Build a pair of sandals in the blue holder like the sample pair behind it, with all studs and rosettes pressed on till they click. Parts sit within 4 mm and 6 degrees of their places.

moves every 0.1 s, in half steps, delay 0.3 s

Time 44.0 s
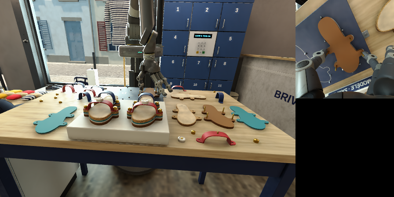C521 R504559441506600507580500439106t500435676i530620661m500565678r470618663e487399473

Rt500497500m500502500
Rt500496500m500503500
Rt500490500i500502499m500508501r500506495
Ri500503498m500508501
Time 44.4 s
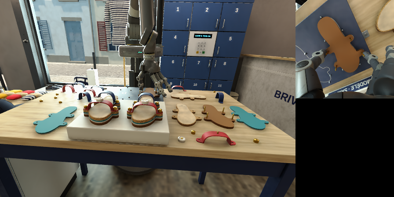C521 R504560441506600507580500439112t500432675i530621660m500568677r470616664e488399473

Rt500494500i500503497m500505501r500505496
Rt500499500m500499500r500505496
Ri500502498r500505496
Ri500503497
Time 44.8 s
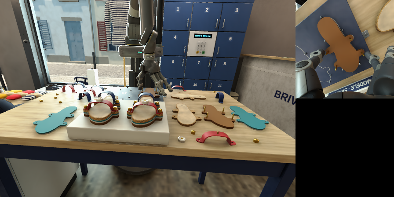C521 R504559441506600507580500439129t500424676i530623658m500576678r470620661e488399473

Ri500503497
Ri500505496
Rr500501499
R500498500i500505496
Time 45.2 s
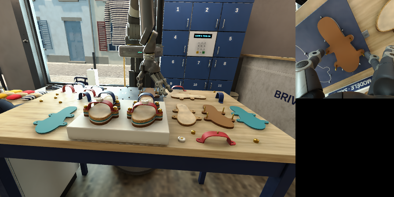C521 R504559441506600507580500439126t500424676i530620661m500574678r470624658e488399473

R500488500i500504496
R500476500i500502498
R500466500
R504464496500498500500
R521468482500490500500
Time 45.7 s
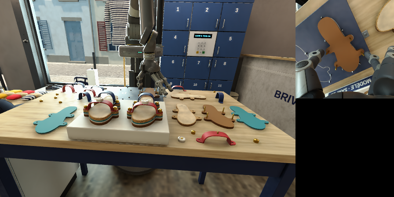C521 R504558441506600507580500439126t500424676i530624657m500574678r470625657e487398475

R540474469500482500500e523498508
R558480453500476502500
R571486440498470502500
R577492436498466502500
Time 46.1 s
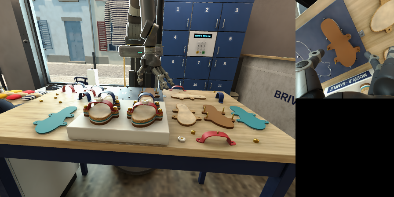C521 R507550439506600507583499444126t500424676i530625657m500574678r470625657e489395479

R577496436496464500500
R577498436496462500500
R577498436496462500500
R577500436496462500500
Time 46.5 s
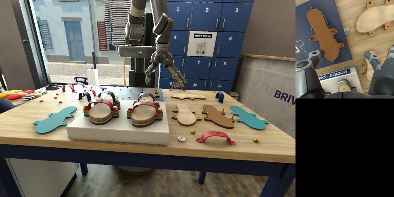C521 R523547426502600507594500465126t500424676i530625657m500574678r470625657e497401474

R577500436496460498500
R577500436496460498500
R577498436496462498500
R577500436494462498500
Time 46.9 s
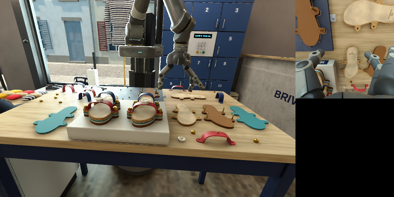C521 R540547411500600505600500495126t500424676i530625657m500574678r470625657e504410467

R577500438496464498500
R575502436496466498500e540568475
R573506436496468498500
R566510445496472498500
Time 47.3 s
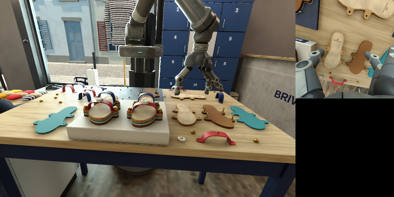C521 R558547397499600503597500525126t500424676i530625657m500574678r470625657e511424459

R553512456496478498500
R532518473498488498500
R513522489498496498500
R504514498498498498500
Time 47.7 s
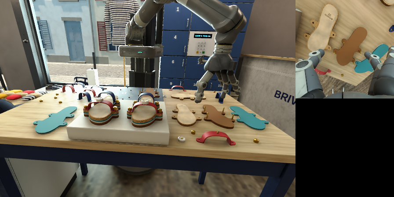C521 R573549384499600501588500547126t500424676i530625657m500574678r470625657e519441455

hold
hold
hold
hold
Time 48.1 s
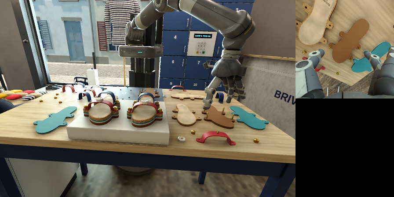C521 R576552381500600500586500551126t500424676i530625657m500574678r470625657e520445454

hold
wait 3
R498516502
R498534504
R498542504
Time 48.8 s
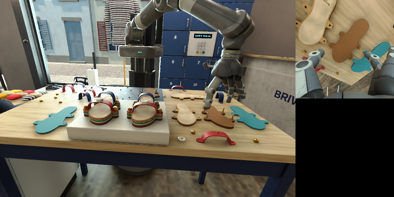C521 R576552381500600500586500551126t500424676i530625657m500574678r470625657e520445454

R500540502
R500528500
R500516500
R500506500
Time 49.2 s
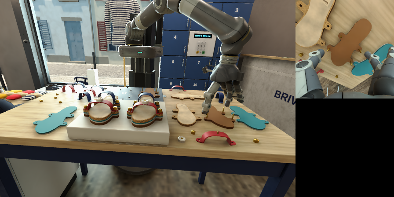C521 R576559382500600500586500551126t500424676i530625657m500574678r470625657e521449453

hold
hold
Rt500504500m500495500
Rt500512500m500488500
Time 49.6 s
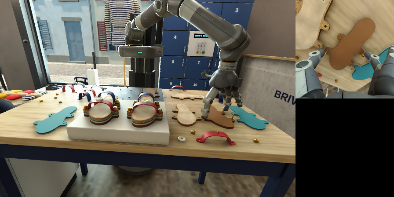C521 R576563382500600500586500551126t500424676i530625657m500574678r470625657e521450452

Rt500503501i500497502m500495501r500498502
Rt500502501i500494506m500497501r500494505
Rt500502501i500493506m500496501r500493506
Ri500493506
Ri500494505m500497500r500494504
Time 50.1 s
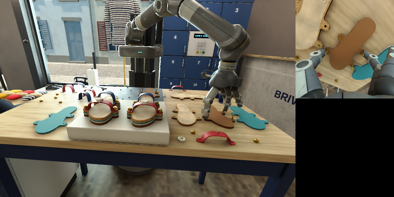C521 R576563382500600500586500551116t500429676i530623658m500568678r470624657e521450452

Rt500504500i500495504m500497500r500495504
Ri500497502m500496500r500495503
Ri500499500r500496503
R500492500t500503500i500499500m500496500
